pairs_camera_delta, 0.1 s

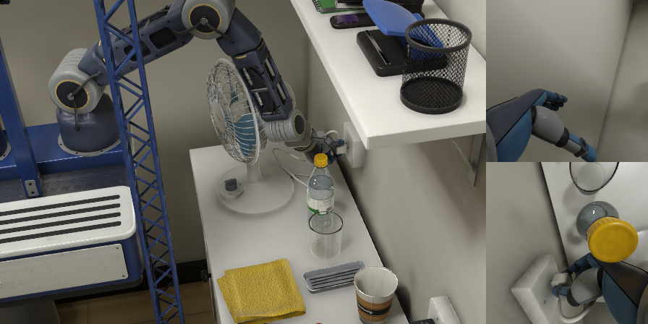R 237 -33 1800, 79 -24 56, -13 82 55, 9, tips 12 24 104, 13 54 105, 6 37 53, -8 37 47. L -624 -388 1879, 100 9 3, -6 88 -48, 81, tips 13 10 103, 18 -89 104, 3 -89 105, -11 -90 102. Camera 1255, -6 -79 -61

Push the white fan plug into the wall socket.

R: position x=+9 y=-4 z=+2 rotation rx=+0.2 ry=+0.4 rz=-0.5 grip=-9 thumb thumb_x=+5 thumb_y=+30 thumb_z=-13 index index_x=+6 index_y=-30 index_z=-14 middle middle_x=+0 middle_y=+0 middle_z=+1 ring ring_x=+0 ring_y=+0 ring_z=+0 | L: position x=+0 y=+0 z=+0
